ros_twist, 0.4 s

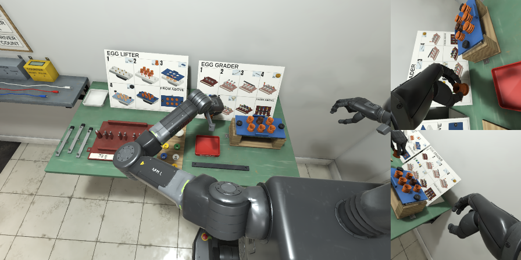R 451 -282 244, 29 18 -94, 80 50 34, 33, tips 15 23 124, 23 71 125, 6 71 125, -9 40 66, -21 39 60. L 501 237 142, 36 20 -91, -48 88 0, 20, tips 15 -28 124, 24 -63 126, 6 -63 125, -10 -43 56, -22 -42 50. Base. Camera -103 303 842, 58 0 -81, 6 -100 4

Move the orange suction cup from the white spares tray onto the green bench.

right_twist: {linear: {x: 0.003, y: 0.027, z: -0.009}, angular: {x: 0.00, y: 0.00, z: -0.04}}
right_gripper: {position: 0.034}
right_thumb: {thumb_x: 0.000, thumb_y: 0.000, thumb_z: 0.000}
right_index: {index_x: 0.000, index_y: 0.000, index_z: 0.000}
right_middle: {middle_x: 0.000, middle_y: 0.000, middle_z: 0.000}
right_ring: {ring_x: 0.000, ring_y: 0.000, ring_z: 0.000}
right_little: {little_x: 0.000, little_y: 0.000, little_z: 0.000}
left_twist: {linear: {x: 0.003, y: -0.001, z: -0.027}, angular: {x: -0.02, y: 0.01, z: -0.02}}
left_gripper: {position: 0.006}
left_thumb: {thumb_x: 0.000, thumb_y: 0.000, thumb_z: 0.000}
left_index: {index_x: 0.000, index_y: 0.000, index_z: 0.000}
left_middle: {middle_x: 0.000, middle_y: 0.000, middle_z: 0.000}
left_ring: {ring_x: 0.000, ring_y: 0.000, ring_z: 0.000}
left_little: {little_x: 0.000, little_y: 0.000, little_z: 0.000}
cmd_vel: {linear: {x: 0.000, y: 0.001}, angular: {z: 0.000}}
